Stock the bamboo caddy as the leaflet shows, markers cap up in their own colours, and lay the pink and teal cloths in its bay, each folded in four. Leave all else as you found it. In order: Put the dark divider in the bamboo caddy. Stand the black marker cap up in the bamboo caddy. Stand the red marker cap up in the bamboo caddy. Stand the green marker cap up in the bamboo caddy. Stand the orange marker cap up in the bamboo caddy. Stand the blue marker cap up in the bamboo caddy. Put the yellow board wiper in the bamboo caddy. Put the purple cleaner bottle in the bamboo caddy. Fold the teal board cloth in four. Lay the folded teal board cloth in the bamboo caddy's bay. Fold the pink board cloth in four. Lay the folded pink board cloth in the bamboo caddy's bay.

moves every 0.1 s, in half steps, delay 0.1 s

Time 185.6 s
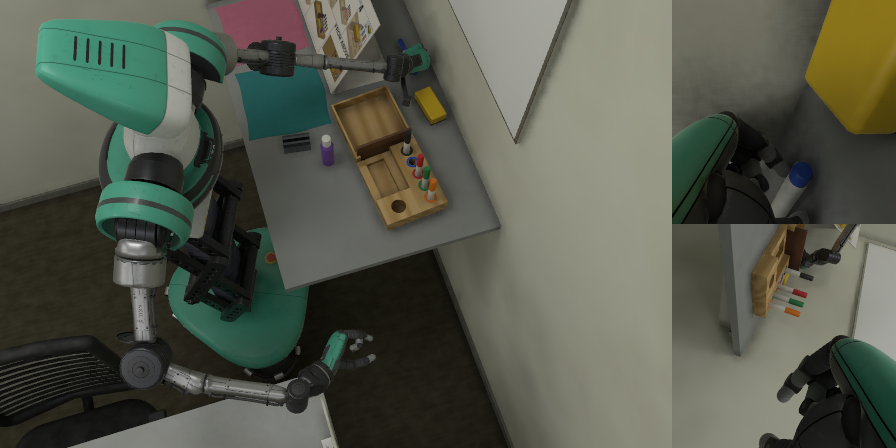C566 R501896350590541512488498599017t515524624i515569626m506544574r490540566l479539559e382861335 L540937578482581556405500468020t515478624i515429626m506457574r490460566l478461559e446870537

hold
hold
hold
L500500500t500496500i500505500
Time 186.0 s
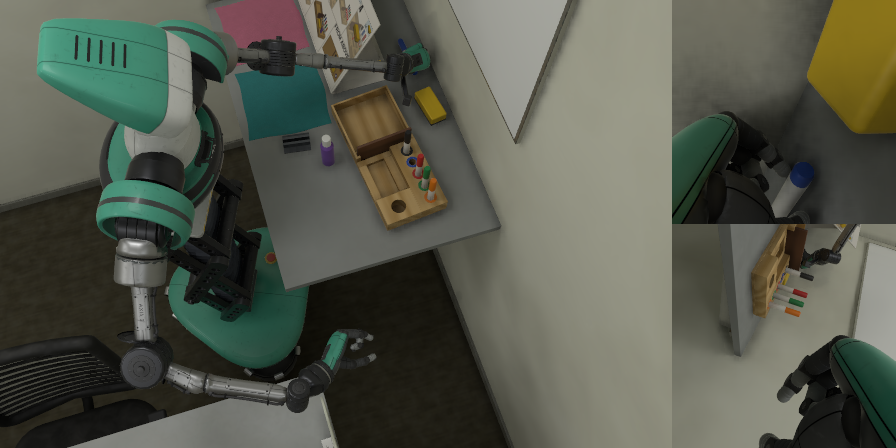C566 R501896350590541512488498599017t515524624i515569626m506544574r490540566l479539559e382861335 L540937578481581556405500468020t515478624i515429626m506457574r490460566l478461559e446870538

Lt500495500i500506500
Li500506500
Lt500496500i500506500
Lt500496500i500506500
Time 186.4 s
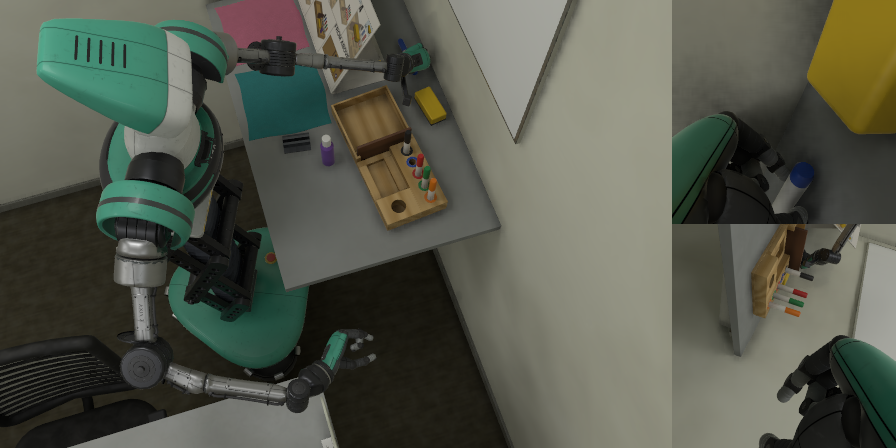C566 R501896350590541512488498599017t515524624i515569626m506544574r490540566l479539559e382861335 L540937578481581556405500468012t515473624i515435626m506457574r490460566l478461559e446870538

Li501506500
Lt500496500i501507499
Lt500496500
Lt500493498i501509497m500500499
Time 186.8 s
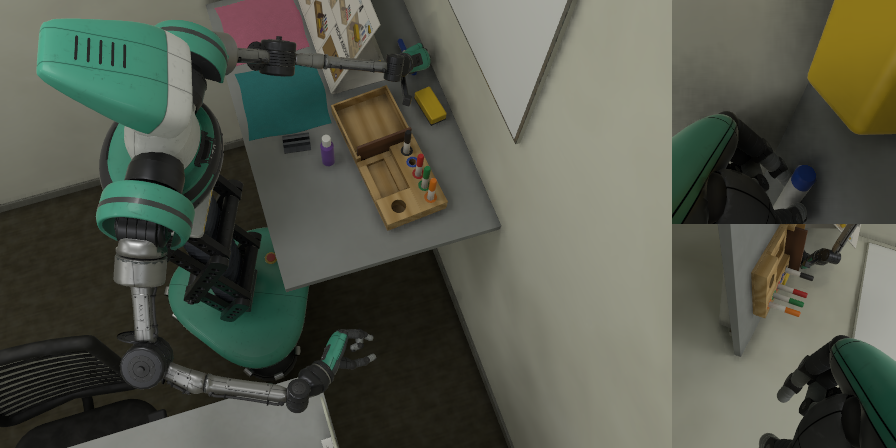C566 R501896350590541512488498599017t515524624i515569626m506544574r490540566l479539559e382861335 L540937578482581556405500468007t515471624i516440626m506457574r490460566l478461559e446870538

Lt501486495i502515494m500500497r500500497l501500497
Lt501489496i502512496
Li501510497m500500497r500500497
Lt501489497m500500497r500500497l501499497
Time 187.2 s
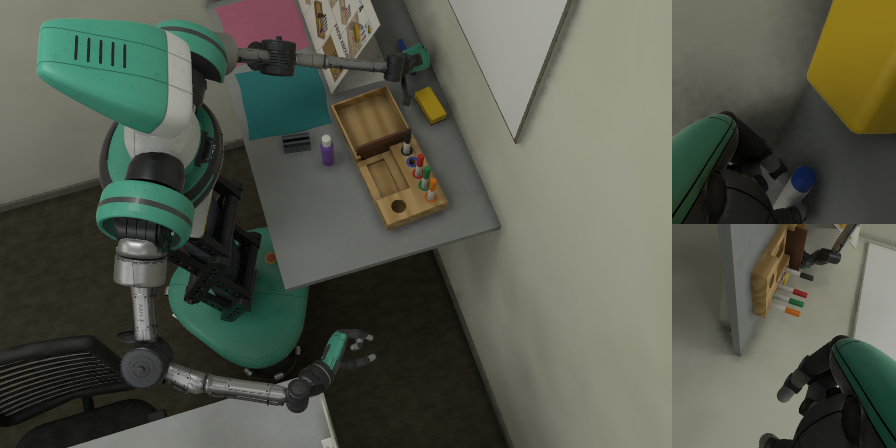C566 R501896350590541512488498599017t515524624i515569626m506544574r490540566l479539559e382861335 L540937578481581556405500468005t515470624i516442625m506457572r490460564l479461557e446870538

Lm500500497
L500500500
Lm500500497r500500497l500500498
hold
hold
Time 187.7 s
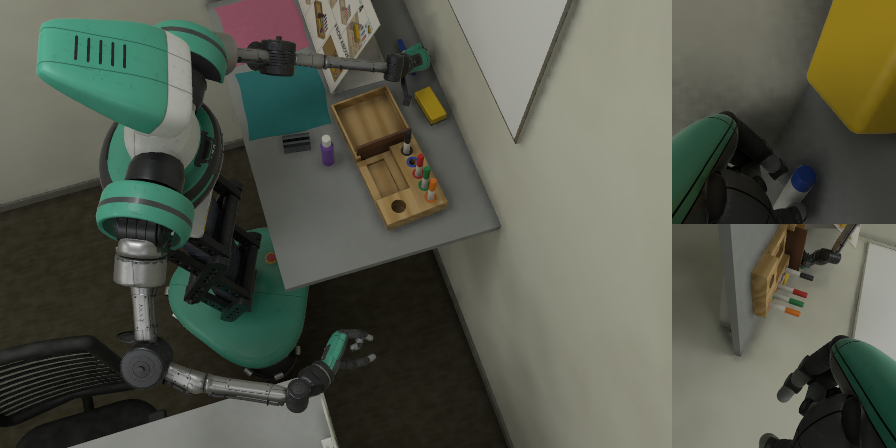C566 R501896350590541512488498599017t515524624i515569626m506544574r490540566l479539559e382861335 L540937578481581556405500468006t515470624i516442625m506456568r490460560l479460554e446870538

L500500502m500500497r500499498l500499498
hold
hold
Li502509497m500500498l501502502
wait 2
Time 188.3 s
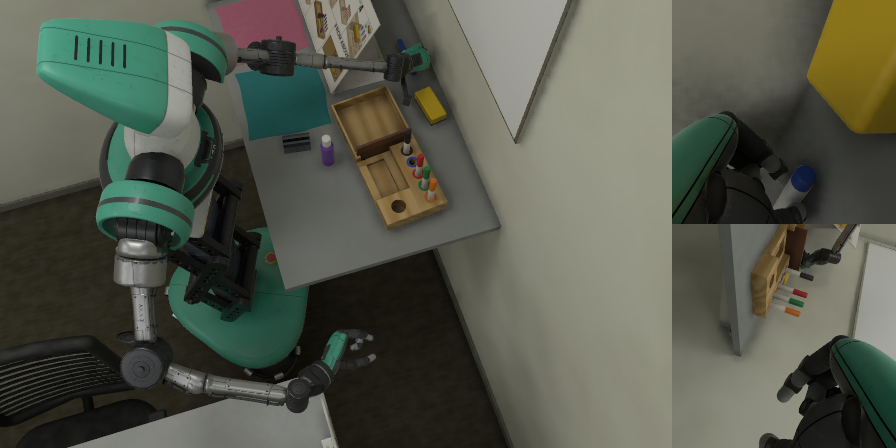C566 R501896350590541512488498599017t515524624i515569626m506544574r490540566l479539559e382861335 L540937578482581556405500468006t515470624i516442625m507456564r490459557l479460552e446870538

Ll501501501
hold
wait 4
L500494500
L500484500
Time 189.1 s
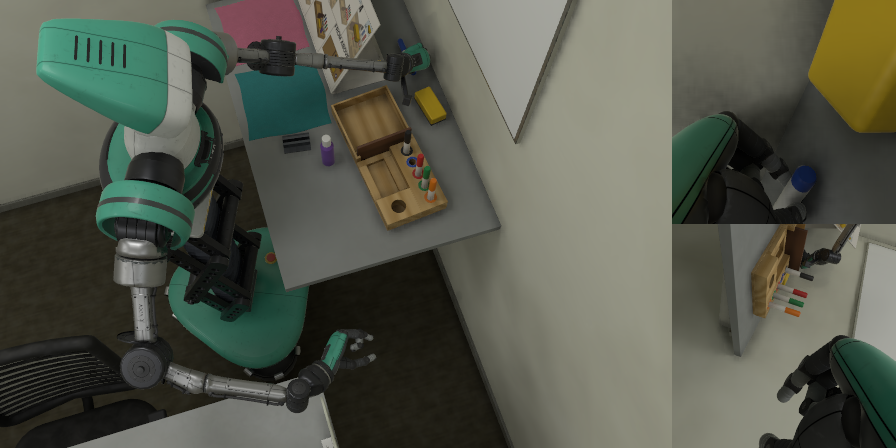C566 R501896350590541512488498599017t515524624i515569626m506544574r490540566l479539559e382861335 L540937578482581556405500468006t515470624i516442625m507456563r491459557l479462554e446870538

L500466498
L501454492500502500500
L507442477496506498500
L512438461493510493500
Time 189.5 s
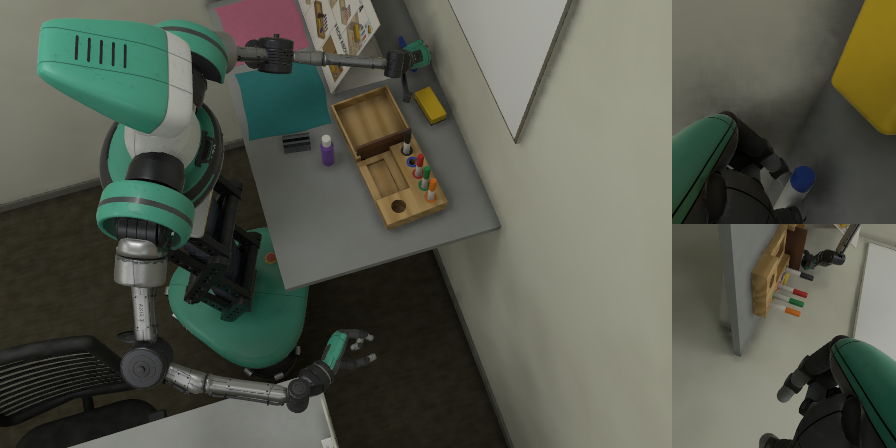C566 R501896350590541512488498599017t515524624i515569626m506544574r490540566l479539559e382861335 L540931578482581556405500469006t515470624i517442626m507456563r491459557l479462554e443870540

L519438438489514491500
L525442420487518489500
L531444407485522486500
L533446401483524486500
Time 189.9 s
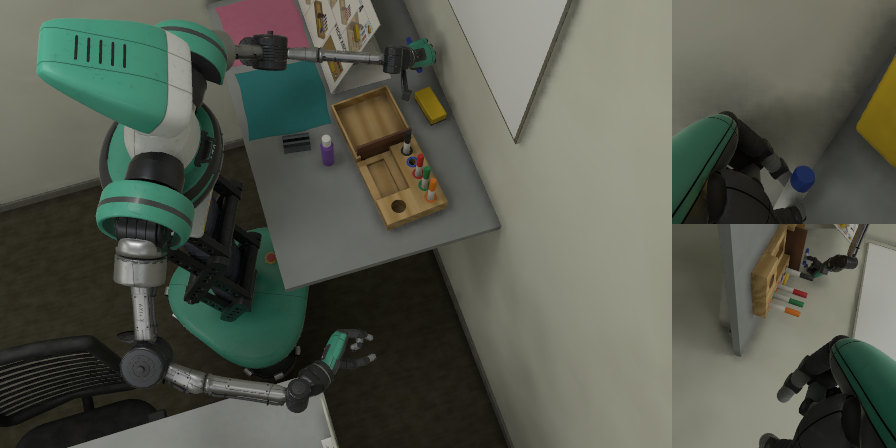C566 R501895350590541512488498599017t515524624i515569626m506544574r490540566l479539559e382861335 L544919566492585552403505478006t515470624i517442626m507456563r491459557l479462554e440871543

L533446399483524486500
L531446399484524484500
L525446398484526484500
L519446400486528484500
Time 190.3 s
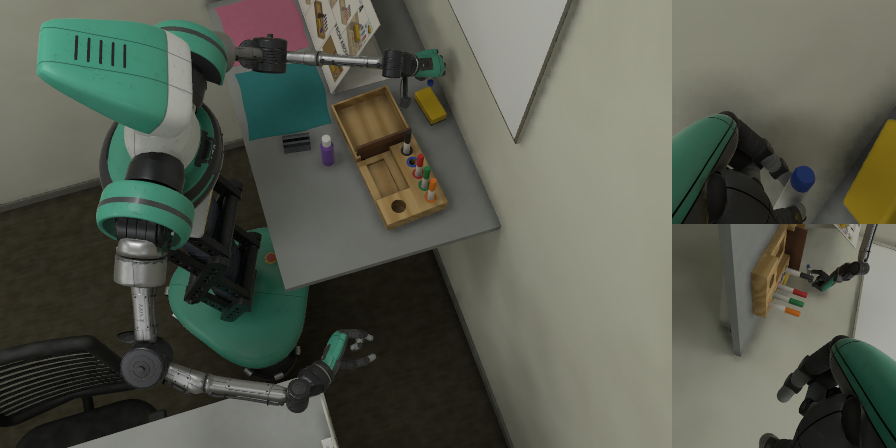C566 R501896350590541512488498599017t515524624i515569626m506544574r490540566l479539559e382861335 L551908546509590542401513493006t515470624i517442626m507456563r491459557l479462554e440873541

L509442400487530487500e496500504
L497442399489532487500
L487442400491536487500
L479446401494538485500
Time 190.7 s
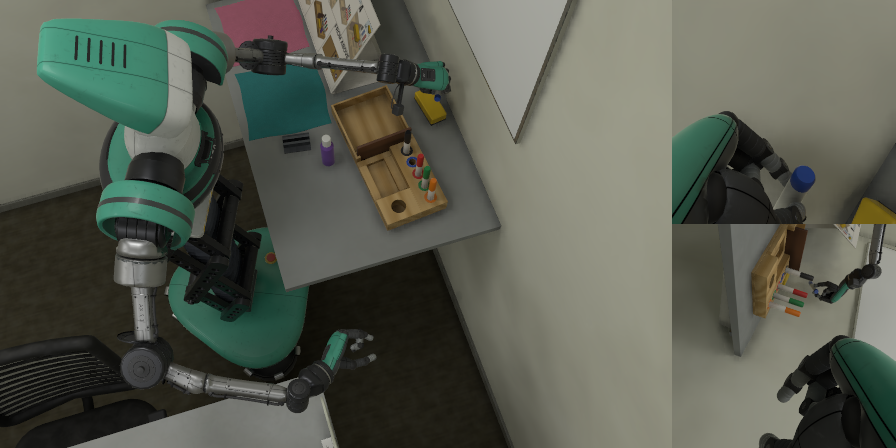C566 R501896350590541512488498599017t515524624i515569626m506544574r490540566l479539559e382861335 L554897525526592531403523512006t515470624i517442626m507456563r491459557l479462554e439873541

L466450404498542486500
L454458404501544488500
L440472411507548489500
L425488415511550489500
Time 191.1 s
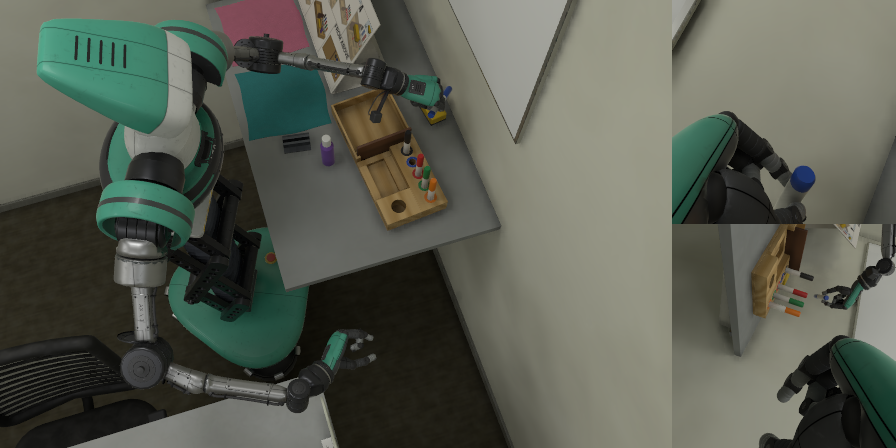C566 R501896350590541512488498599017t515524624i515569626m506544574r490540566l479539559e382861335 L550887508540589521412532534006t515470624i517442626m507456563r491459557l479462554e436874544

L414504426513550491500
L407518435517548492500
L401534447521546494500
L398546454521546496500
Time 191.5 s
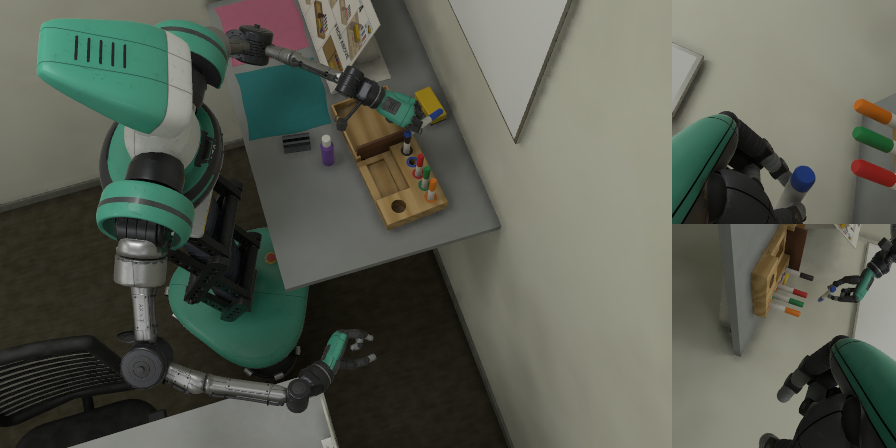C566 R501896350590541512488498599017t515524624i515569626m506544574r490540566l479539559e382861335 L533886489554583512433533567006t515470624i517442626m507456563r491459557l479462554e428873552

L398554460520544498500
L397558466520542500500
L394560472520540500500
L394560474518540502500
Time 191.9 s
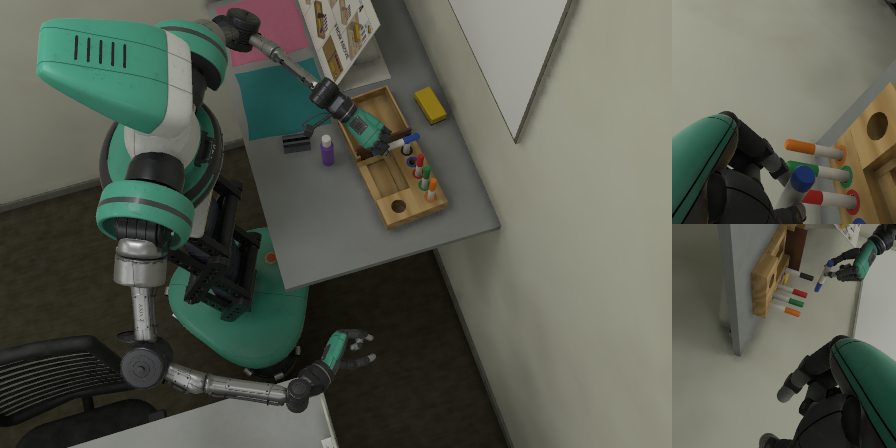C566 R501896350590541512488498599017t515524624i515569626m506544574r490540566l479539559e382861335 L512895480559580507458523588006t515470624i517442626m507456563r491459557l479462554e419868561

L394560476518538502500
L396558478516538502500
L394554480514538502500
L391550482512538501500
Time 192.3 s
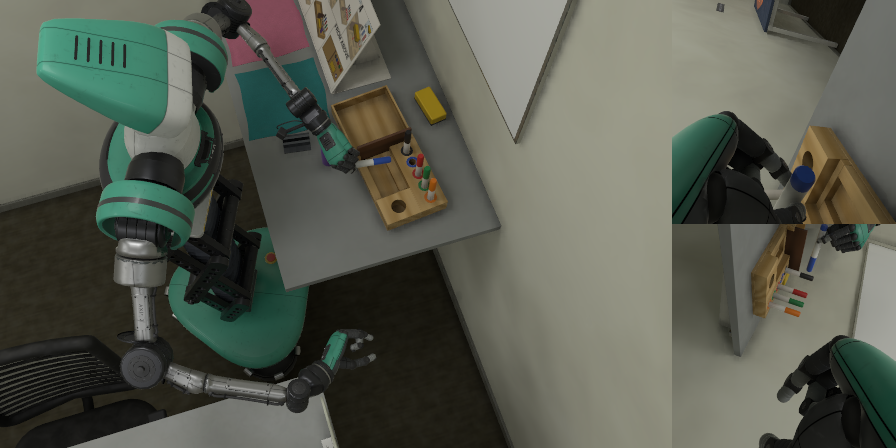C566 R501896350590541512488498599017t515524624i515569626m506544574r490540566l479539559e382861335 L491907475560580501483512598006t515470624i517442626m507456563r491459557l479462554e413861568

L389546482510538501500
L389544482508536501500
L395544482508534501500
L403546483506532501500
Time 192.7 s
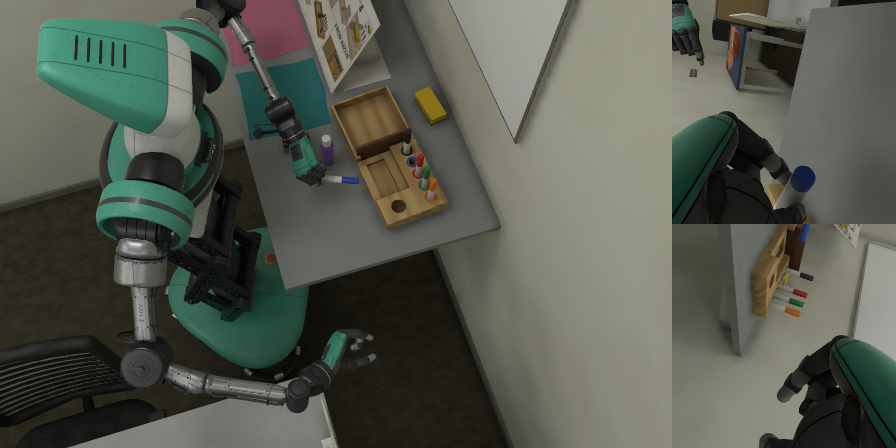C566 R501896350590541512488498599017t515524624i515569626m506544574r490540566l479539559e382861335 L470916471560580491508504600006t515470624i517442626m507456563r491459557l479462554e410855572

L423548487506526503500
L445550492504518502500
L470548495502510502500
L486544498
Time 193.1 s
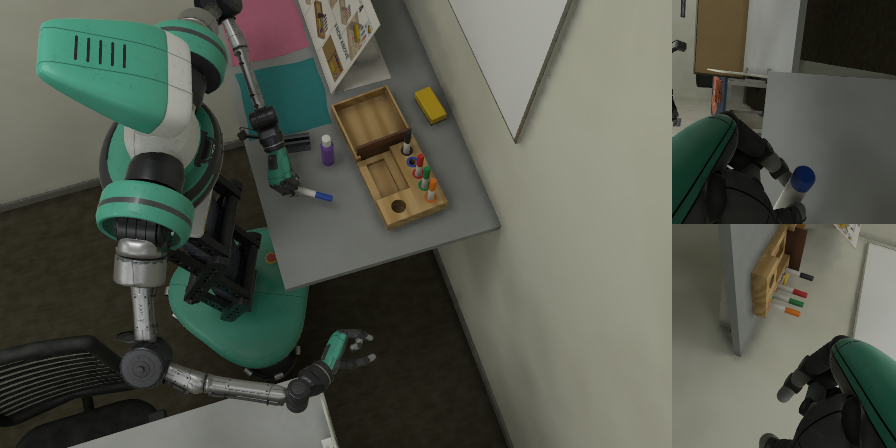C566 R501896350590541512488498599017t515524624i515569626m506544574r490540566l479539559e382861335 L454926468557581484526500597006t515470624i517442626m507456563r491459557l479462554e408856572

L496532500500502500500
L500520500
L500510500
hold
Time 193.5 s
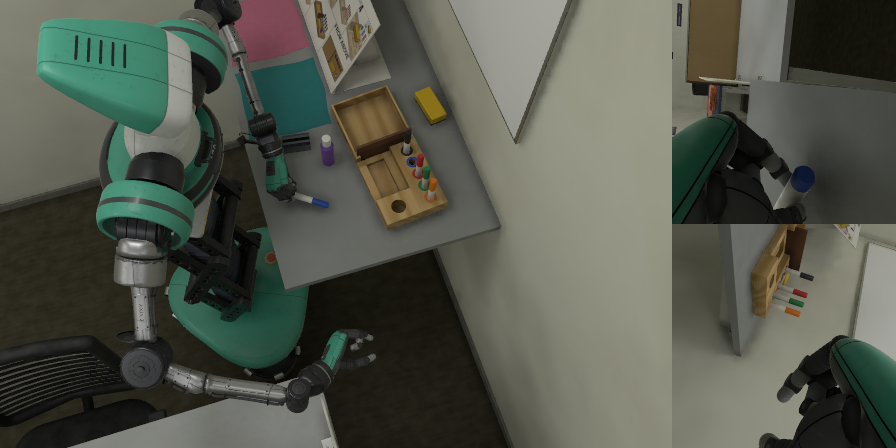C566 R501896350590541512488498599017t515524624i515569626m506544574r490540566l479539559e382861335 L452933467557581483528500596006t515470624i517442626m507456563r491459557l479462554e407859570

hold
L500498500
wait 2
L500500500
L500504500
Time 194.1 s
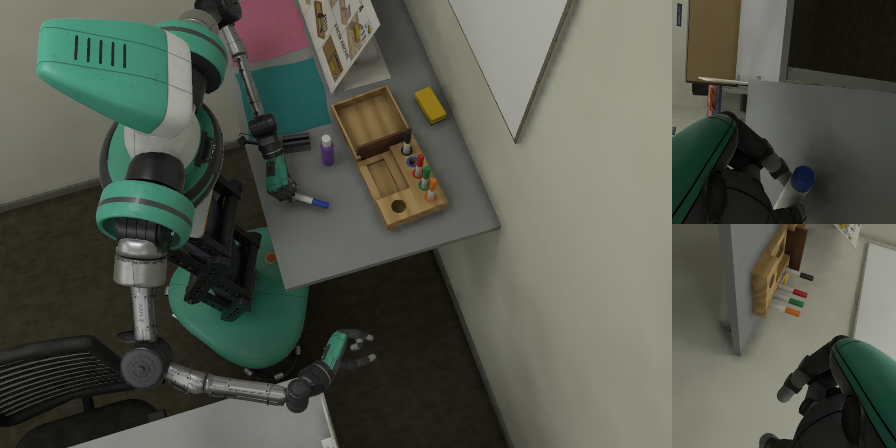C566 R501896350590541512488498599017t515524624i515569626m506544574r490540566l479539559e382861335 L452933468557581483528500596006t515470624i517442626m507456563r491459557l479462554e407859570

L500508500
L500512500
L500512500
L500512500
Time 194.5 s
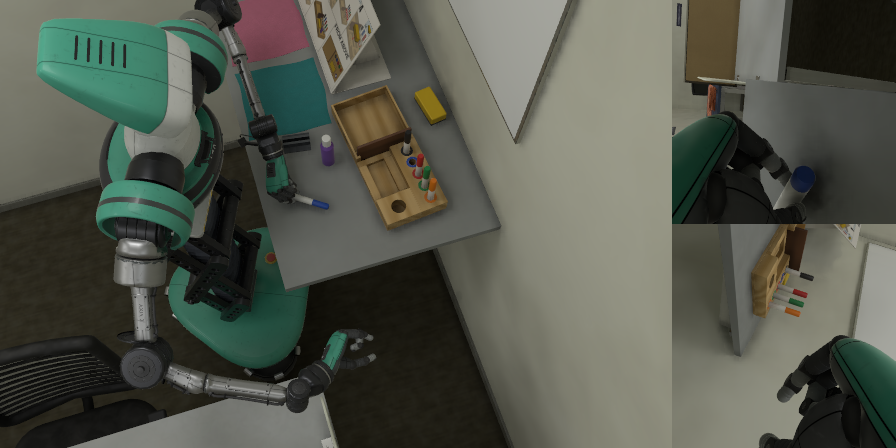C566 R501896350590541512488498599017t515524624i515569626m506544574r490540566l479539559e382861335 L452935467557581483528500596006t515470624i517442626m507456563r491459557l479462554e407860570

L500512500
L500500500
Ll500501501
hold
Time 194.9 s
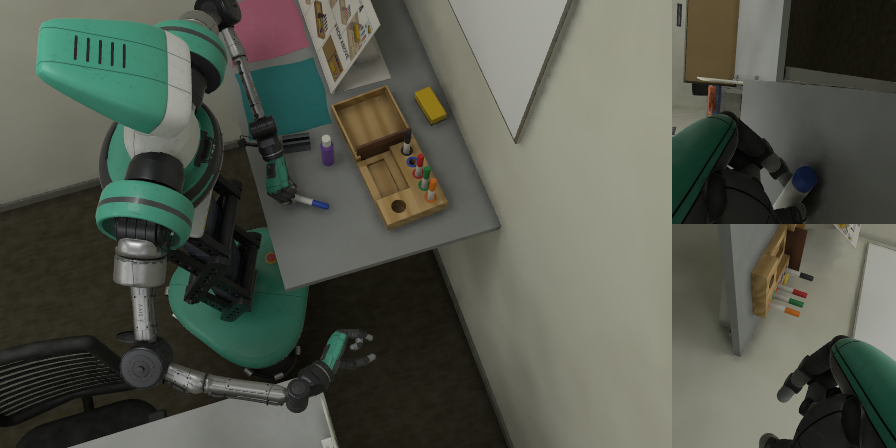C566 R501895350590541512488498599017t515524624i515569626m506544574r490540566l479539559e382861335 L452936468557581483528500596006t515470624i516442625m507456563r491459557l479462554e407860569

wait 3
Lt501490497
Lt500495499i500504499
Lt500501500i500499500
hold
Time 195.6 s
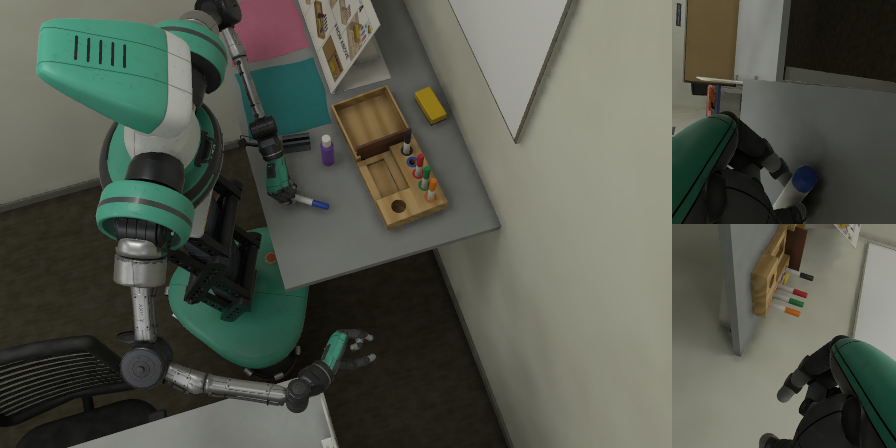C566 R501896350590541512488498599017t515524624i515569626m506544574r490540566l479539559e382861335 L452936467557581483528500596006t515470624i517442625m507456563r490459557l479463554e407860569

Lt500502500i500498500
Lt500502500i500498500
Lt500503500i500496500
Lt500507500i499488500m500502503r500500503l500500501
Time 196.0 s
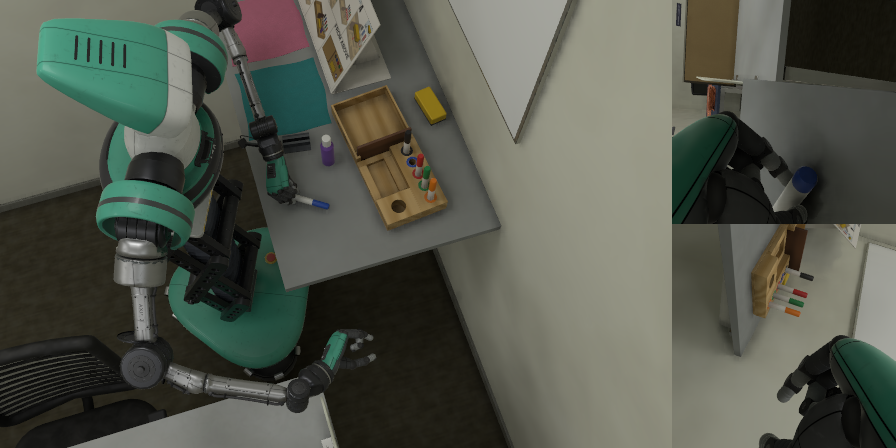C566 R501896350590541512488498599017t515524624i515569626m506544574r490540566l479539559e382861335 L452936467557581483528500596009t515473624i516440625m507456563r490459557l479463554e407860569

Lt500505500i499486500m500501507r500500504l500500502
Lt500502500i498488499r500501503l500499504
Li499498500m500500506r500500502
Li500502500m500499505r500500502
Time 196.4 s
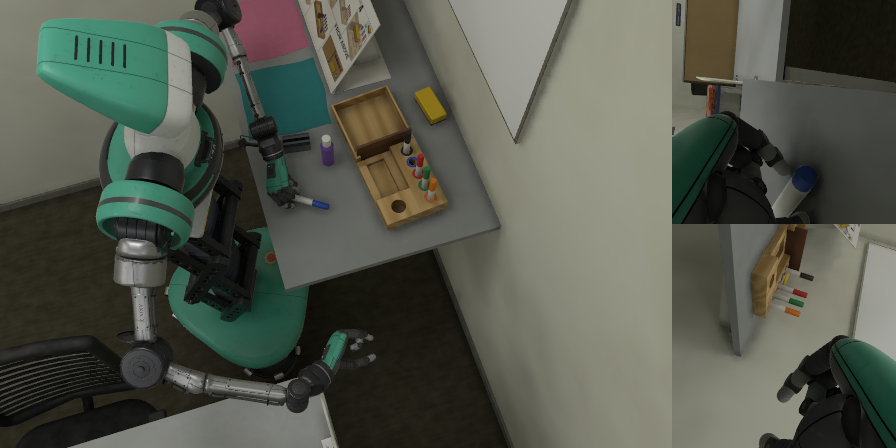C566 R501896350590541512488498599017t515524624i515569626m506544574r490540566l479539559e382861335 L452936467557581483528500596021t515478624i515427625m507457569r491459561l479463556e407860569

Lr500500502
Li500502500r499500502l500499501
L500498500r499500502
L500492500r500500502
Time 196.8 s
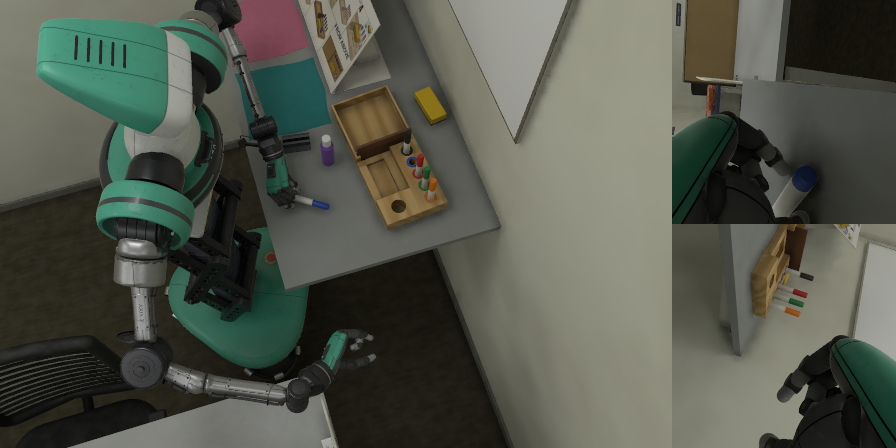C566 R501896350590541512488498599017t515524624i515569626m506544574r490540566l479539559e382861335 L452936467557581483528500596020t515477624i515428625m507457574r490460563l479462559e407860569

L500486500r500500502
L502476500502500502500
L502466500r500500501
L508458499503500508500
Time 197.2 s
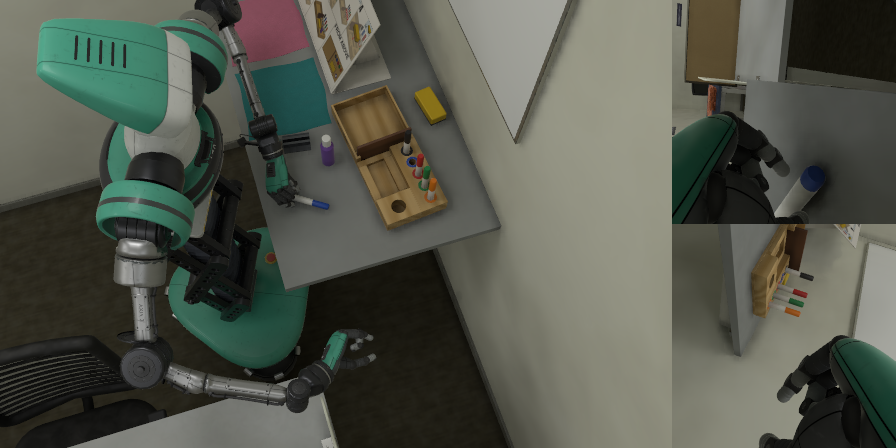C566 R501896350590541512488498599017t515524624i515569626m506544574r490540566l479539559e382861335 L452934467556581483528500596020t515477624i515429625m507457574r490460565l478461559e407859570

L514460498504500519500
L525468497509498531500
L533478494511498542500
L539484490515500550500
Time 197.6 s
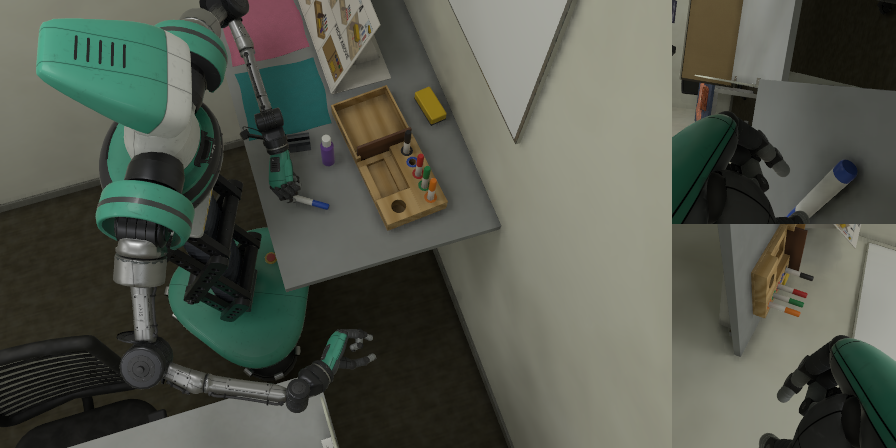C566 R501895350590541512488498599017t515524624i515569626m506544574r490540566l479539559e382861335 L454926467547587486528500596020t515477624i515429625m507457574r490460566l478461559e414856571

L542488489516500556500
L542490489517500560500
L542490489517500560500
L544490489515500560500
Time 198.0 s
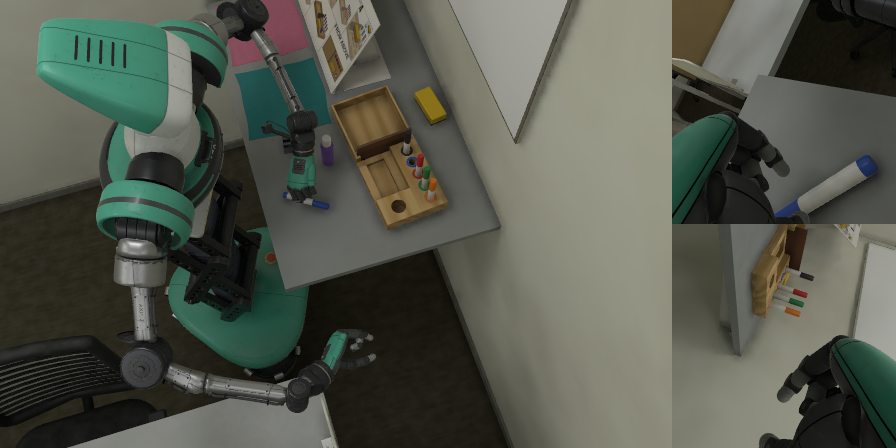C566 R501896350590541512488498599017t515524624i515569626m506544574r490540566l479539559e382861335 L460925466517598495528500596020t515477624i515429625m507457574r490460566l478461559e427862562

L544494489516498558500
L544496489518498558500
L542496489518500558500
L539500490516500554500
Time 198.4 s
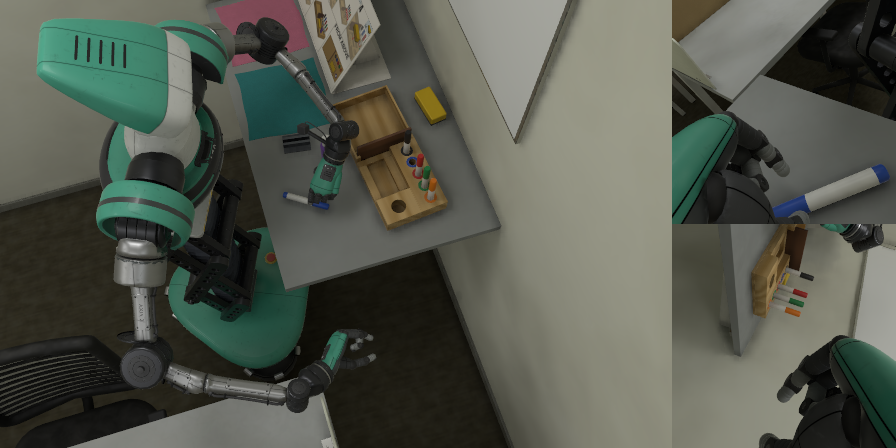C566 R501896350590541512488498599017t515524624i515569626m506544574r490540566l479539559e382861335 L467923464471595508528500596020t515477624i515429625m507457574r490460566l478461559e440868547

L535510492515500548500
L529520495514500538500
L521526496509500527500
L510528499506500515500
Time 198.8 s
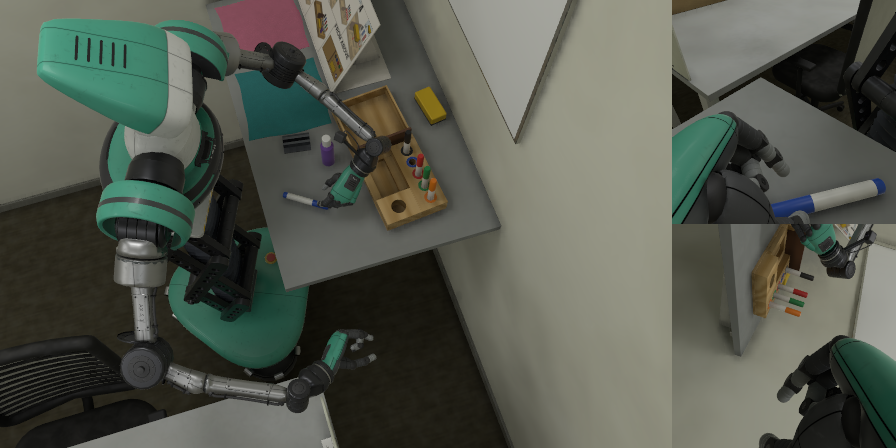C566 R501896350590541512488498599017t515524624i515569626m506544574r490540566l479539559e382861335 L473924462441579517528501596020t515477624i515429625m507457574r490460566l478461559e450870529

L502524500
L500516502
hold
hold
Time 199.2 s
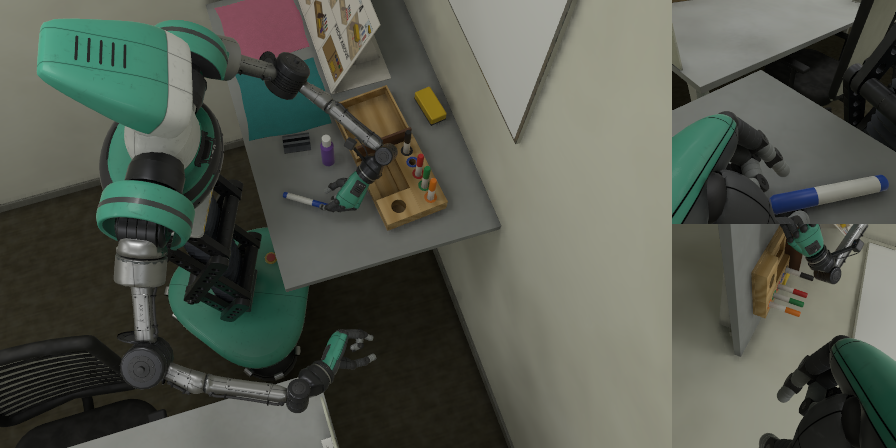C566 R501896350590541512488498599017t515524624i515569626m506544574r490540566l479539559e382861335 L474928462435574519528500596020t515477624i515429625m507457574r490460566l478461559e452870523

hold
L500502500
L500504496500502500500
L501508492500504500500
L501508490500506500500
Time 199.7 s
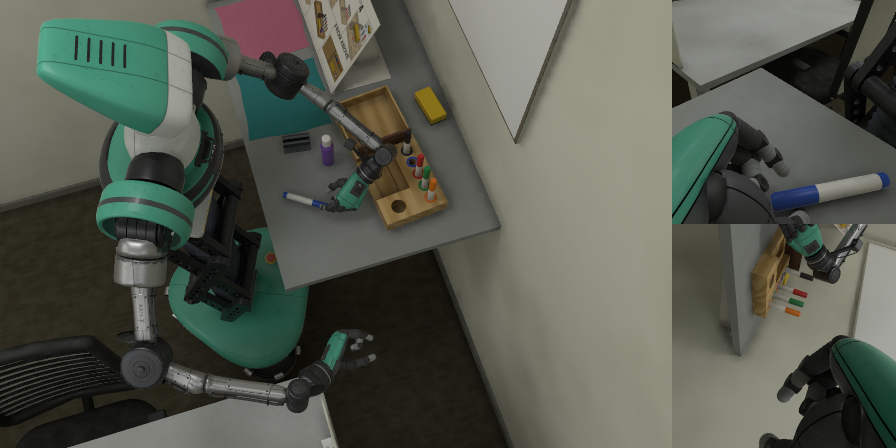C566 R501896350590541512488498599017t515524624i515569626m506544574r490540566l479539559e382861335 L474929462436574519528500596020t515477624i515429625m507457574r490460566l478461559e452870522

L499508490500506500500
L500508496
L500510498500502498500
L500512500
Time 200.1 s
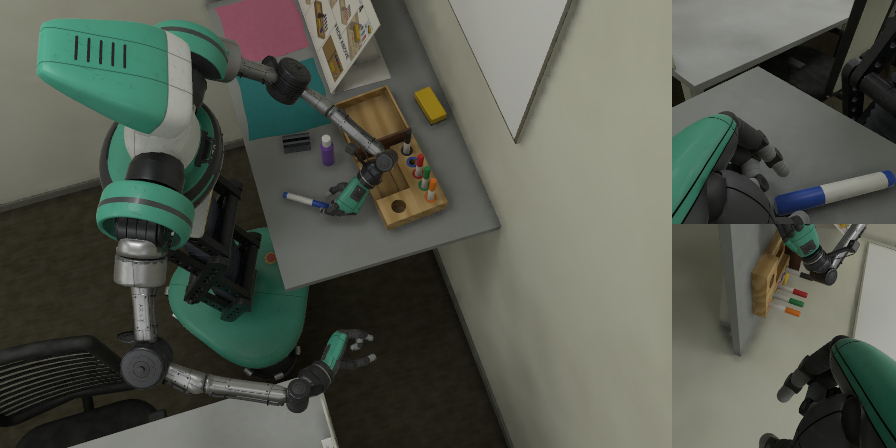C566 R501896350590541512488498599017t515524624i515569626m506544574r490540566l479539559e382861335 L474931460436574521532500595020t515477624i515429625m507457574r490460566l478461559e453870519

L498512500
L500512502
L500512500
L500512500
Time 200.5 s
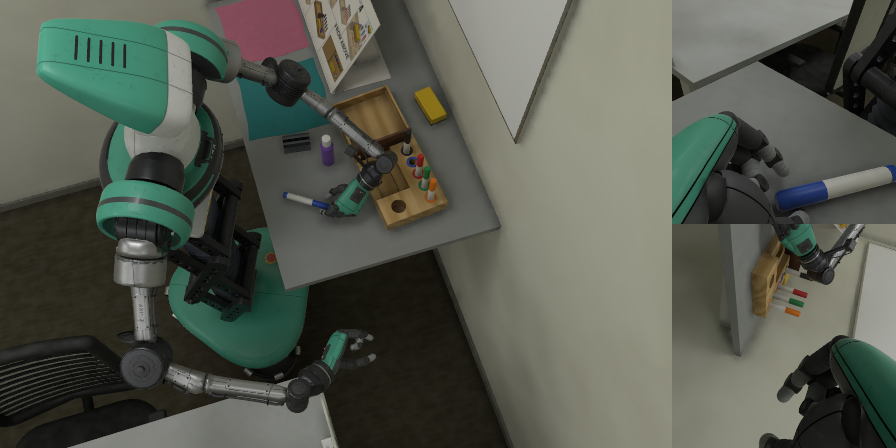C566 R501896350590541512488498599017t515524624i515569626m506544574r490540566l479539559e382861335 L474933460437574522532500595020t515477624i515429625m507457574r490460566l478461559e453871518

L500512500
L500512500
L500512500
L500512500
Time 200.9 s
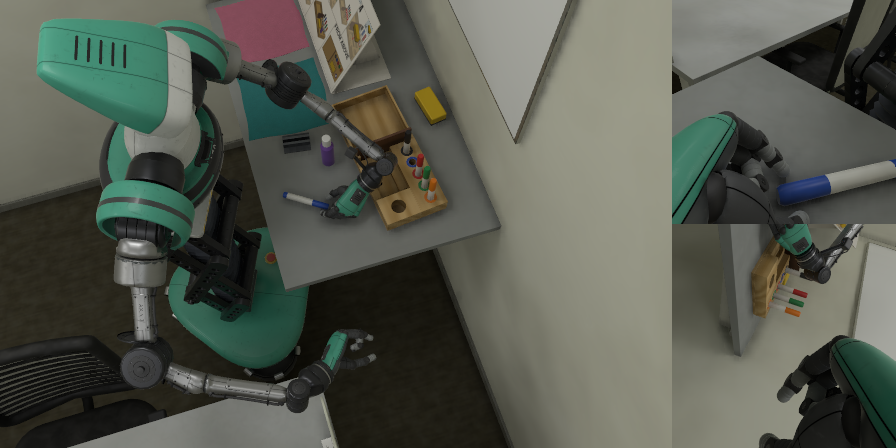C566 R501896350590541512488498599017t515524624i515569626m506544574r490540566l479539559e382861335 L474936460437574522532500595020t515477624i515429625m507457574r490460566l478461559e453871516

L500500500
Lt500498500i500501500
Lt500493499i500506499m500500499r500500499l501500499
Lt501489498i501511498m500500497r500500497l501500497
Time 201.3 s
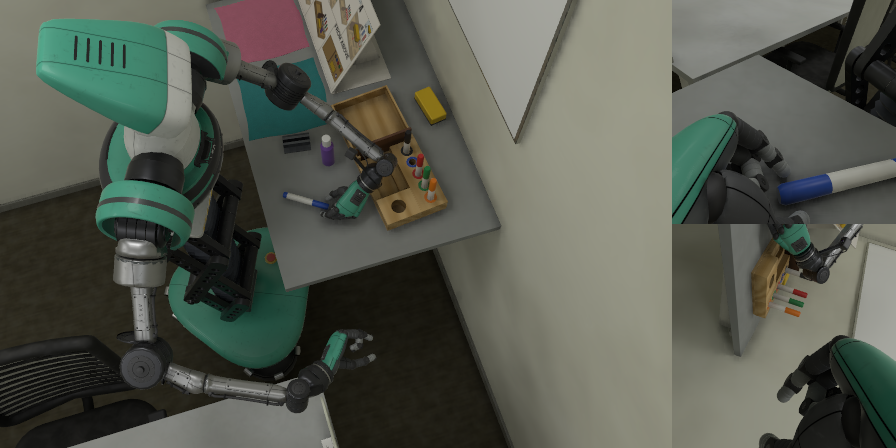C566 R501896350590541512488498599017t515524624i515569626m506544574r490540566l479539559e382861335 L474936460437574522532500595019t515477624i515429625m507457574r490460566l478461559e453871515

Lt501489498i501511498
Lm500500497r500500497
Lt500494499i501506499m500500497r500500497l501500498
Lt500489497i501510497m500500497l501499498
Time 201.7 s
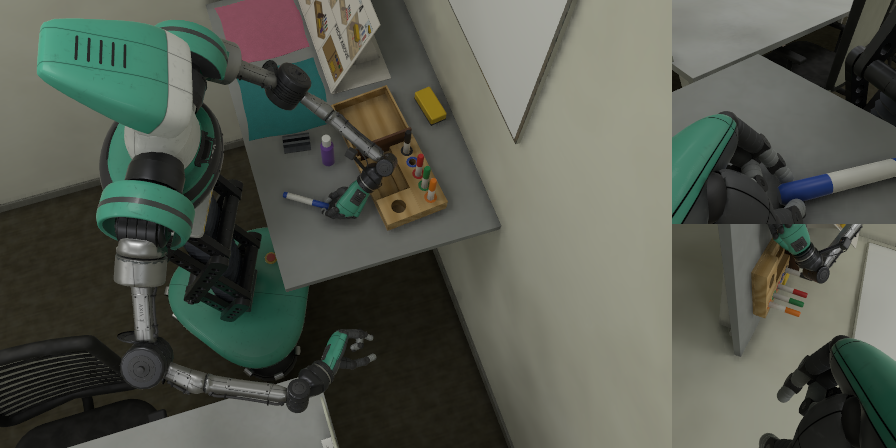C566 R501896350590541512488498599017t515524624i515569626m506544574r490540566l479539559e382861335 L474937460437574522532500595005t516468623i516438624m507457571r490460563l479461557e453871516

Lt501483494i502516494m500500497r500500497l500499498
Lt501483494i502516494m500500497r500500497l500500498
Lt502481493i503519493m500500497l500500498
Lm500500497r500499498l500499498
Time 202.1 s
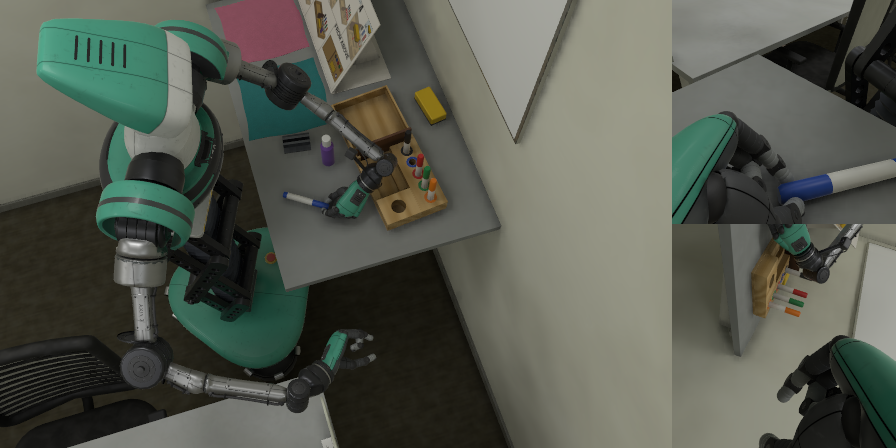C566 R501896350590541512488498599017t515524624i515569626m506544574r490540566l479539559e382861335 L474936460437574522532500595003t516466623i516439624m507456567r490460559l479460554e453871516

Lt502481493
Lm500499498r500499498l500499499
Ll501502501
hold
hold
Ll501501502
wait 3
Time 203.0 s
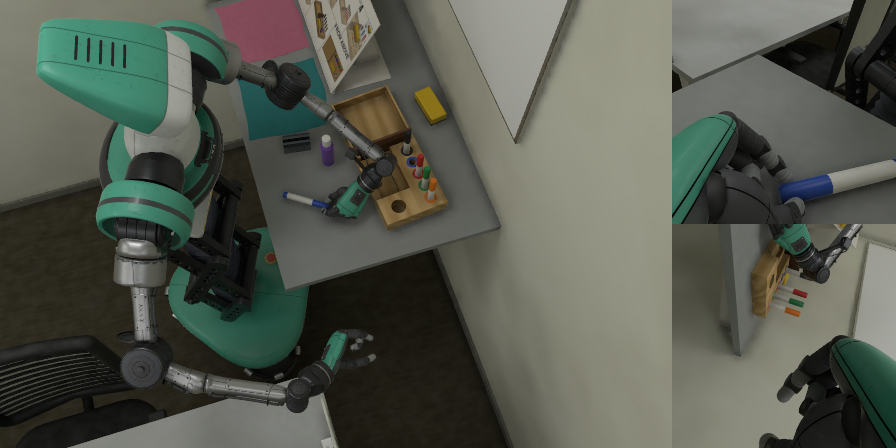C566 R501896350590541512488498599017t515524624i515569626m506544574r490540566l479539559e382861335 L474936460437574522532500595004t516466623i516440624m507455563r491459557l479462554e453871516

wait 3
L500492502
L500482502
L502466500498502500500
L504452500496502498500
L515436506493504493500
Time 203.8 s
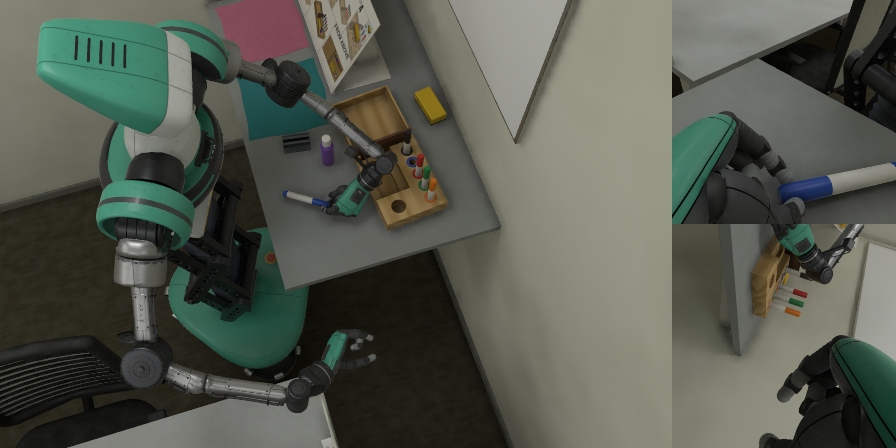C566 R501896350590541512488498599017t515524624i515569626m506544574r490540566l479539559e382861335 L475934460437575522532500595004t516466623i516440624m507455563r491459557l479462554e453871518

L527426511489506487500
L544418517483508476500
L558416523477512469500
L569414530474514463500
